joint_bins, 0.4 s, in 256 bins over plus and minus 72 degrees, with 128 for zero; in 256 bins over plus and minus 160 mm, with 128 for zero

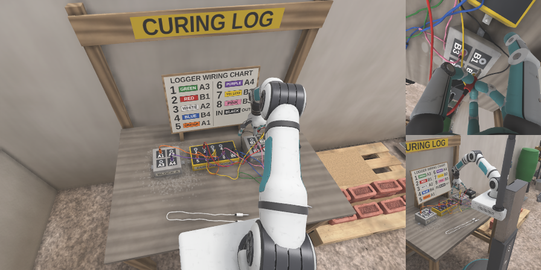R joints 19 60 71 -13 51 19, 663 -251 158, -9 -16 -98, 88 -48 0, 9, tips 0 -12 133, 89 -29 145, 6 9 130, -8 12 133, -88 -29 146. Torso joints 884. Base. Camera 20 171 976, 63 -11 -76, -18 -98 0

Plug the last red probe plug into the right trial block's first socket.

129 134 124 127 126 127 0 128 128 128 128 128 128 128 128 128 128 128 128 128 128 128 128 128 128 128
